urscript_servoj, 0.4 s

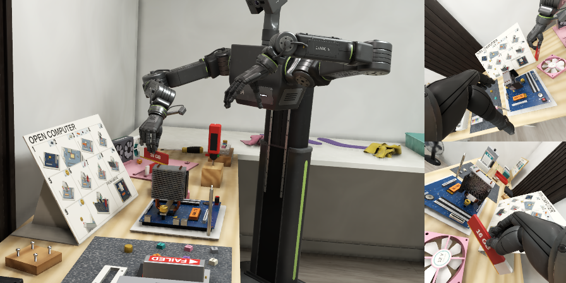R joints 67 32 -80 98 46 -57 41, 562 -34 157, 3 3 -100, 86 51 4, 0, tips 18 33 103, 19 47 106, 5 42 105, -8 33 48, -18 34 44. L joints 132 74 -123 113 99 -56 7, 494 295 351, 0 0 -100, -87 50 0, 81, tips 13 10 103, 18 -89 104, 3 -90 105, -11 -90 102, -24 -88 86. Torso joints 746. Base. Camera 1488 1208 513, -68 -71 -20, -73 68 6
servoj([1.1647, 0.5635, -1.4000, 1.7091, 0.8055, -1.0032, 0.7108]) # right
rq_move(255) # right
set_thumb([0.018, 0.033, 0.103]) # right
set_index([0.019, 0.047, 0.106]) # right
set_middle([0.005, 0.042, 0.105]) # right
set_ring([-0.008, 0.033, 0.048]) # right
set_little([-0.018, 0.034, 0.044]) # right
servoj([2.3003, 1.2992, -2.1418, 1.9667, 1.7202, -0.9812, 0.1145]) # left
rq_move(0) # left
set_thumb([0.013, 0.010, 0.103]) # left
set_index([0.018, -0.089, 0.104]) # left
set_middle([0.003, -0.090, 0.105]) # left
set_ring([-0.011, -0.090, 0.102]) # left
set_little([-0.024, -0.088, 0.086]) # left
set_torso([0.746])
set_base([0.000, 0.000, 0.0000])

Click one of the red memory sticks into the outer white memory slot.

servoj([1.1583, 0.2494, -1.4586, 1.3233, 1.1260, -0.7515, 0.1151]) # right
set_thumb([0.021, 0.076, 0.069]) # right
set_index([0.014, 0.021, 0.090]) # right
set_middle([0.002, 0.019, 0.086]) # right
set_little([-0.018, 0.034, 0.043]) # right
servoj([2.3003, 1.3001, -2.1417, 1.9669, 1.7211, -0.9812, 0.1138]) # left
set_base([0.000, 0.000, 0.0001])
